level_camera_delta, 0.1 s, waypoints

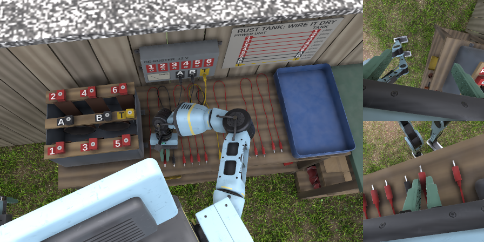R -63 1271 258, 1 82 -57, -100 0 -1, 12. L -522 974 -3, 1 100 0, -9 0 100, 110. Base. Camera 2075, 1 95 32, 100 -1 0

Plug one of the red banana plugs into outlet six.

R528459509475524499490 L500500500 B500500500
